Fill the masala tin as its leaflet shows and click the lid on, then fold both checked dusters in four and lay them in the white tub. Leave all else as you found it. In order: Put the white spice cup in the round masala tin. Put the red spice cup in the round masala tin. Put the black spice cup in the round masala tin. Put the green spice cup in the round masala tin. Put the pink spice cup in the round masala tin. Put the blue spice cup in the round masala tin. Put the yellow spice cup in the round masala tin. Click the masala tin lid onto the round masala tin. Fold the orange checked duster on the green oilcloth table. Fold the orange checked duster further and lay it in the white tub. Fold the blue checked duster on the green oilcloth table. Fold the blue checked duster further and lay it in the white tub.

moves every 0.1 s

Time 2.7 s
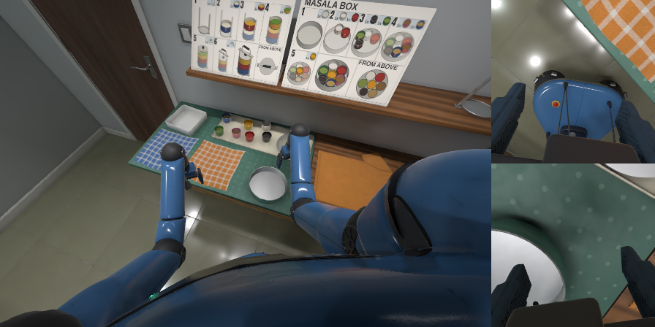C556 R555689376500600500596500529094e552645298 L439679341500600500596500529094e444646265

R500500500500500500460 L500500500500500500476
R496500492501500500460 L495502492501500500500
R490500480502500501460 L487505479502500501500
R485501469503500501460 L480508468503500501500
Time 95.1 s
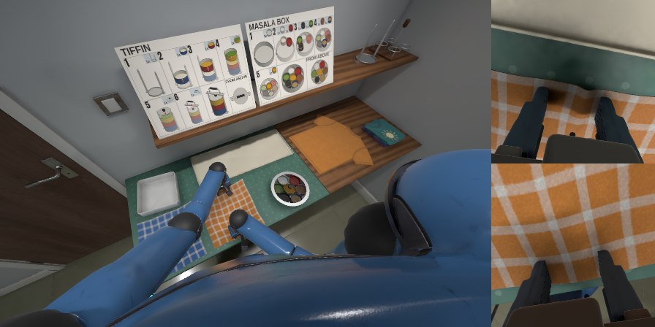C556 R495727299500600501590500543050e559653254 L470727354500600500591500542043e457636282

R503502499499500500490 L501502502500500500490
R503501499499500500490 L500500501500500500490
R502494499500500500490 L500494501500500500490
R502488499500500499490 L500488500500500500490
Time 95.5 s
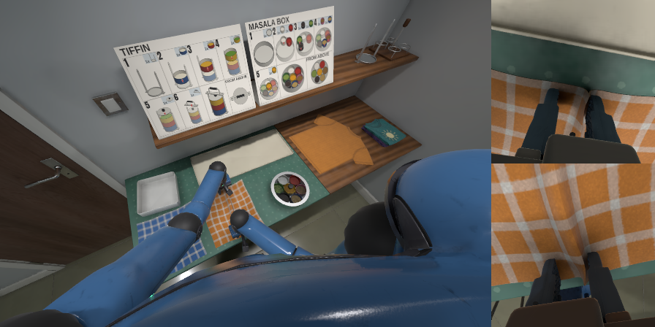C556 R496726298500600500591500542030e560653252 L470726354500600500591500542023e457636282

R500490500500500500470 L500490500500500500470
R500496499500500500500
hold
R500500500 L500500500
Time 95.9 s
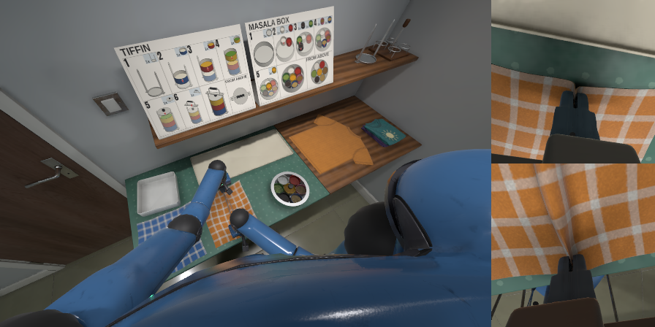C556 R496724299500600500591500542002e560653253 L470724354500600500591500542002e456637281

L500500500
hold
hold
hold
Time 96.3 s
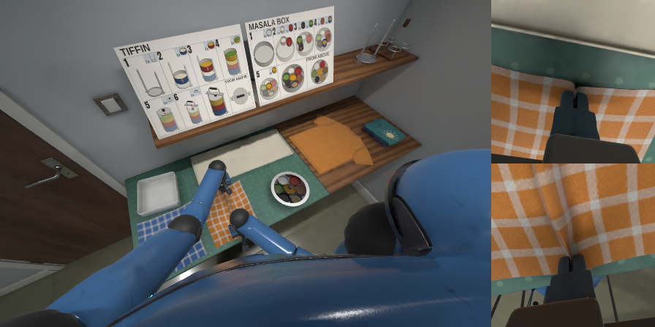C556 R496724299500600500591500542002e560653252 L470724354500600500591500542002e456637281

R511491505 L512490505
R523481511 L523481511
R530476513 L529476515
R532475513 L531474514
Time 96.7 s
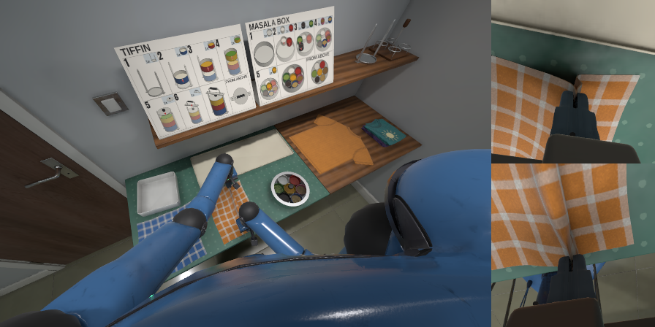C556 R506716303499600500591501543002e563652248 L480716359500600500591500542002e460634284

R529472512 L529470513
R523469510 L523468510
R514466507 L514466507
R507465503 L506465503
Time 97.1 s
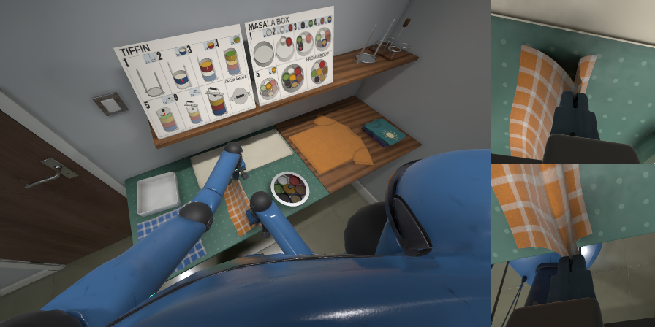C556 R515701307499600500591500542002e562651243 L488701363500600501591500542002e465630288

R502468501 L502468501
R499474499 L499474499
R488488495 L488488494
R478502490 L477503490
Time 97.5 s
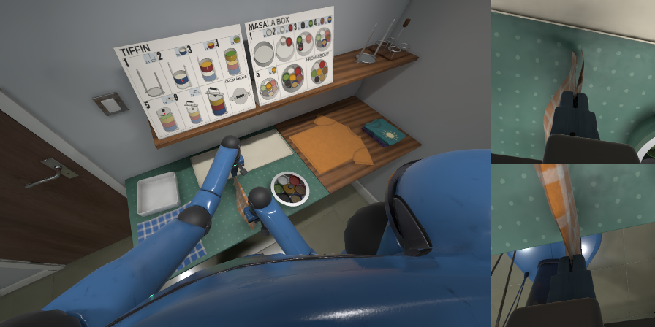C556 R511693306500600500591500542002e561652245 L485693362500600500591500542002e464632285

R473511487 L472513488
R471516487 L472517487
R472521488 L473521487
R474524488 L474524488
